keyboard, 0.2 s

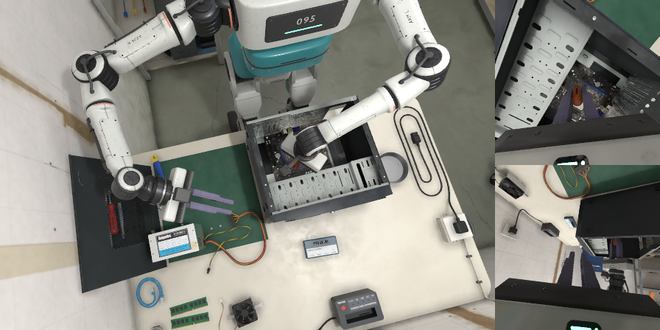R -63 782 64, 84 53 -16, 19 0 98, 16. L 153 948 219, 0 100 0, -82 0 58, 20. Base. Camera 1802, -1 97 22, 100 1 0

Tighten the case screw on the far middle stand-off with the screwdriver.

L> d1 s1 e25 x20
